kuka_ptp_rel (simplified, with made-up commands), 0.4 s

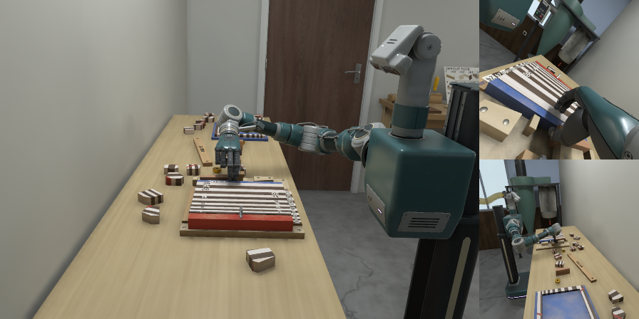R joints 47 69 -33 95 132 -86 -68, 453 -247 883, 0 36 -93, -1 93 36, 36, tips 15 21 124, 24 72 125, 6 72 125, -10 41 66, -21 39 59. Torso joints 520. Base. Camera 448 888 1316, -1 -95 -32, -100 0 3

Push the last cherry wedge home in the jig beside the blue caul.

PTP_REL {A1 12.57, A2 -5.13, A3 -2.42, A4 -2.02, A5 -9.17, A6 -8.72, A7 9.84}
GRIP(35.3)
